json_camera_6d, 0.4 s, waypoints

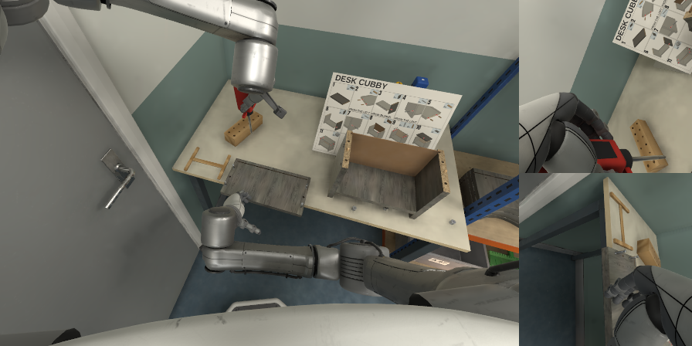R -34 141 774, 54 41 73, -35 -68 64, 104, tips 9 -10 133, 25 113 135, 7 113 135, -11 114 131. L -26 -192 653, -40 29 87, -49 73 -47, 36, tips 14 -24 134, 24 -76 136, 6 -75 135, -11 -73 131. Base. Head -5 56. Camera 1573, 0 -56 -83
{"right": {"position": [-0.034, 0.141, 0.774], "rotation": [-0.763, 0.605, 0.227, -0.349, -0.682, 0.642], "gripper": 0.104, "thumb": [0.009, -0.010, 0.133], "index": [0.025, 0.113, 0.135], "middle": [0.007, 0.113, 0.135], "ring": [-0.011, 0.114, 0.131]}, "left": {"position": [-0.026, -0.192, 0.653], "rotation": [0.774, 0.615, 0.152, -0.490, 0.733, -0.471], "gripper": 0.036, "thumb": [0.014, -0.024, 0.134], "index": [0.024, -0.076, 0.136], "middle": [0.006, -0.075, 0.135], "ring": [-0.011, -0.073, 0.131]}, "base": [0.000, 0.000, 0.000], "head": [-0.089, 0.976]}

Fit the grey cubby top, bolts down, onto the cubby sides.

{"right": {"position": [-0.011, 0.159, 0.770], "rotation": [-0.101, 0.979, 0.180, -0.618, -0.203, 0.760], "gripper": 0.104, "thumb": [0.009, -0.010, 0.133], "index": [0.025, 0.113, 0.135], "middle": [0.007, 0.113, 0.135], "ring": [-0.011, 0.114, 0.131]}, "left": {"position": [-0.026, -0.192, 0.652], "rotation": [0.773, 0.616, 0.153, -0.490, 0.732, -0.472], "gripper": 0.020, "thumb": [0.022, -0.074, 0.111], "index": [0.022, -0.045, 0.124], "middle": [0.006, -0.062, 0.130], "ring": [-0.010, -0.066, 0.129]}, "base": [0.000, 0.000, 0.000], "head": [-0.088, 0.976]}
